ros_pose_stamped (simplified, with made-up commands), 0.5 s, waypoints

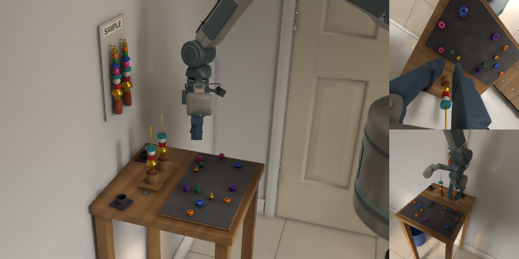R 638 57 921, -6 12 -99, -54 83 13, 22. Base. Camera -44 1178 1609, 47 -76 -45, -85 -53 1
pose: {position: {x: 0.6380, y: 0.0573, z: 0.9211}, orientation: {x: 0.284, y: -0.957, z: -0.065, w: 0.012}}
gripper: {position: 0.0218}
base: {forward: 0.0000, left: 0.0000, turn_left: 0.000}

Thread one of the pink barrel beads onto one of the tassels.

pose: {position: {x: 0.5927, y: -0.0254, z: 0.8535}, orientation: {x: 0.285, y: -0.957, z: -0.053, w: 0.011}}
base: {forward: -0.0001, left: 0.0000, turn_left: 0.000}
